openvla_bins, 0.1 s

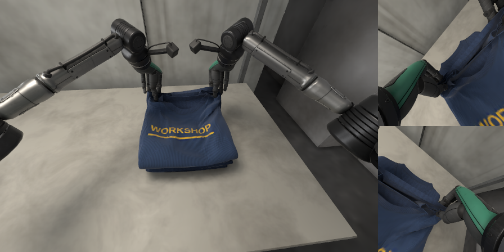R 94 -126 564, 0 81 58, -10 -58 81, 1, tips 13 36 124, 22 52 126, 4 53 128, -13 47 121, -28 49 109. L -120 -111 547, -4 82 58, -15 57 -81, 0, tips 18 -35 125, 21 -52 126, 2 -49 126, -13 -47 122, -27 -49 109. Base. Head -6 36. Camera 457, 2 -70 -72

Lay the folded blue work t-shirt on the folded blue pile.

127 129 134 125 130 128 0 128 128 128 128 128 128 128 128 128 128 128 128 128 128 128 127 128 134 125 127 128 0 128 128 128 128 128 128 128 128 128 128 128 128 128 128 128 128 128 128 128 128
